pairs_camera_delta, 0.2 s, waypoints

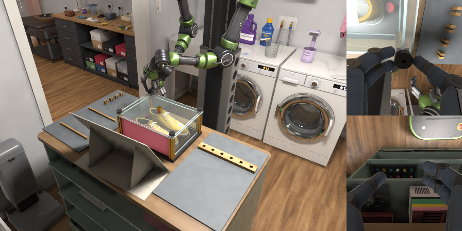R -106 -123 1826, 1 84 55, 86 27 -43, 53, tips 0 -36 145, 12 34 147, -12 34 147. L -133 -141 1512, -9 79 60, -80 -41 43, 26, tips 0 22 145, 12 -22 146, -12 -21 146. Base. Camera 1748, 0 -83 -55

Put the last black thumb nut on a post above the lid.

R: position x=-25 y=-4 z=-61 rotation rx=-0.4 ry=-7.4 rz=-5.6 grip=+1 thumb thumb_x=+0 thumb_y=+0 thumb_z=+0 index index_x=+0 index_y=+0 index_z=+0 middle middle_x=+0 middle_y=+0 middle_z=+0 | L: position x=+0 y=-10 z=-5 grip=+24 thumb thumb_x=+0 thumb_y=+13 thumb_z=+0 index index_x=+0 index_y=-12 index_z=+1 middle middle_x=+0 middle_y=-12 middle_z=+0 | base forward=+0 left=+0 turn_left=+0.0
